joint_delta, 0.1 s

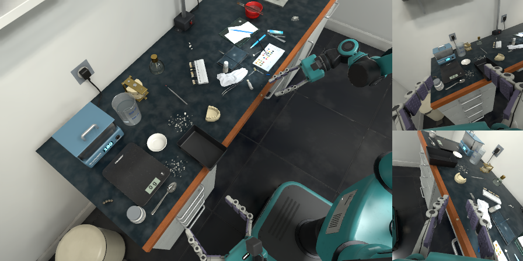R joints 31 30 155 59 80 80, 535 -232 127, 58 63 -52, 81 -54 23, 46. L joints 47 3 148 71 62 96, 466 327 250, 93 -24 -29, -26 -96 -5, 116. Torso joints 82. Camera 415 401 887, 30 -34 -89, -80 -60 -4

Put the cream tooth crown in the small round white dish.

R499519517449464603476 L500500501500500500500
